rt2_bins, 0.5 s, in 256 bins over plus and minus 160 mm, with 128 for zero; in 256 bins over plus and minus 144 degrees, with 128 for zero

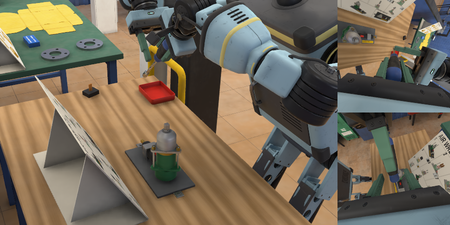R 445 -61 367, 1 68 -73, 100 -1 1, 55. L 446 -32 389, 1 -69 -73, -1 -73 69, 29. Base. Camera 925 925 849, -39 -76 -51, -89 45 2

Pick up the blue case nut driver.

0 128 109 148 128 128 128 126 127 132 139 133 117 114 255 128 128 128
